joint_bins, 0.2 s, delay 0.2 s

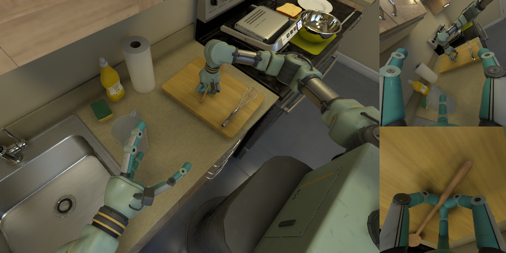R joints 71 40 -71 78 105 -108 48, 594 -291 34, 9 -1 -100, 93 37 8, 7, tips 0 -16 131, 6 7 129, -7 7 130. L joints 27 40 5 135 -104 79 -132, 408 137 316, 36 -92 -14, -93 -34 -13, 142, tips 0 82 147, 71 -41 147, -71 -41 147. Torso joints 442. Camera 241 221 740, 32 -39 -86, -71 -70 5

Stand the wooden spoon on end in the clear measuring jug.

135 130 126 133 136 121 135 1 128 128 128 128 128 128 128 128 127 128 128 128 128 128 128 128 255 128 128 128 128 128 128 128 128 128 128
